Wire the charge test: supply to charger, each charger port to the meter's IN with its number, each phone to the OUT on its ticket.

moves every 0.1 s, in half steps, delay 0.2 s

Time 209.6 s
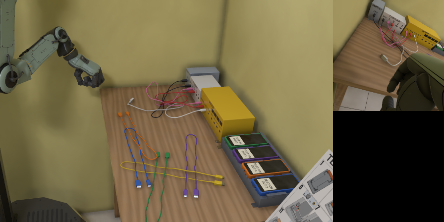C530 R420691623497599510600503495000t523544627i525567629m508552587r487548578e367639532

R466510479504490500500
R477506483502492499500
R488504490500494500500
hold
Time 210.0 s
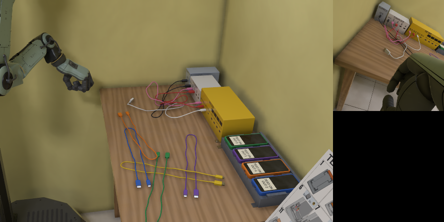C530 R413693619498599513600502502000t522542629i524570630m508552590r487548580e368635522

R498500501
hold
R500500500
B500500495
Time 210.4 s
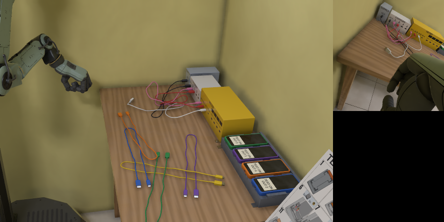C530 R412693618498599513600502504000t522542629i524570631m508552590r487548580e369634520

B500500484
B500500470
B500500458
R502500499 B500500450
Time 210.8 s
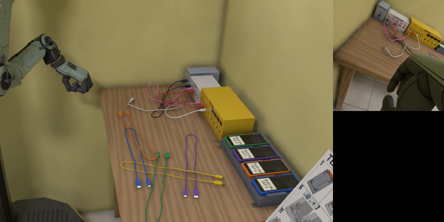C530 R415693615498599513600502500000t522542629i524570631m508552590r487548580e367634520

B500500445
B500500443
B500500445
B500500450
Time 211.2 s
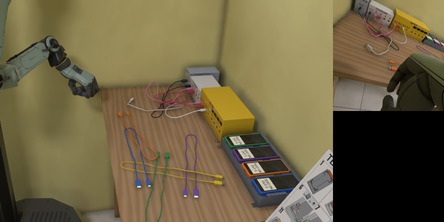C530 R423693606500599513599502485000t522542629i524570631m508552590r487548580e362634519

B500500458
B500500469
B500500481
R498500501 B501500493
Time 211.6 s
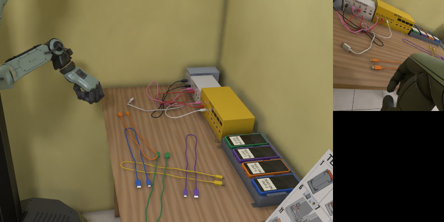C530 R429693595502599513596502470000t522542629i524570631m508552590r487548580e355634518

B508500500
B520500502
B532500501
B542500500
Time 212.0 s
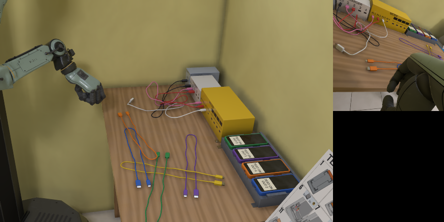C530 R433693594503599513595501469001t522542629i524570631m508552590r487548580e359634517

B549500500
B553500500
B553500501
B550500501
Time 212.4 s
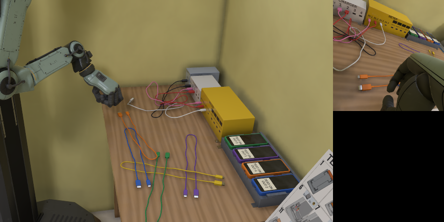C530 R451693592502599513595502469001t522542629i524570631m508552590r487548580e374634515

B545500500
B538500500
B527500500
B515500500
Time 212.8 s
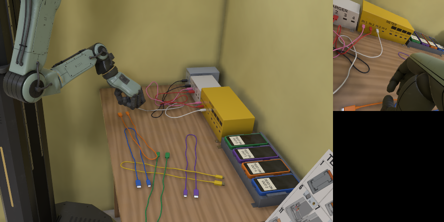C530 R473693589502599513595502469001t522542629i524570631m508552590r487548580e396634513

hold
hold
hold
hold
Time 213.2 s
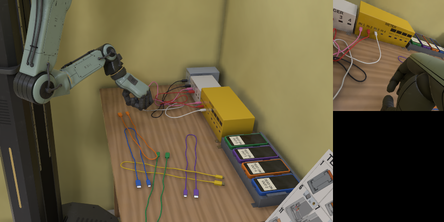C530 R478693588502599513595502469001t522542629i524570631m508552590r487548580e403634512

hold
hold
hold
hold
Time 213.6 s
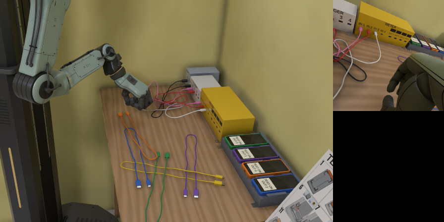C530 R478693588502599513595502469001t522542629i524570631m508552590r487548580e403634512

R493500517
R487500536500502500500
R481500558498504501500
R474500575498506501500
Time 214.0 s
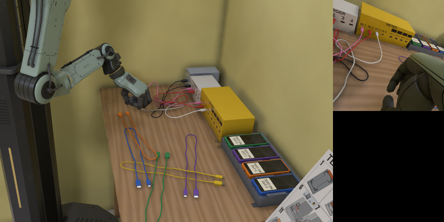C530 R477693591502599513595502469001t522542629i524570631m508552590r487548580e405635512

R466500590498506501500
R463502597496506502500
R466506590496506502500
R471512578498506501500
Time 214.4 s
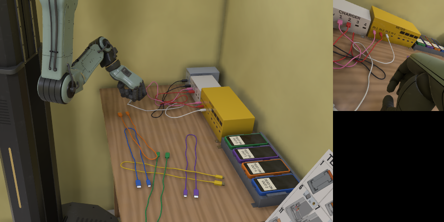C530 R471693608503599512594501465001t522542629i524570631m508552590r487548580e418640522

R479524559
R486532539499502503500
R494532519
R497524506
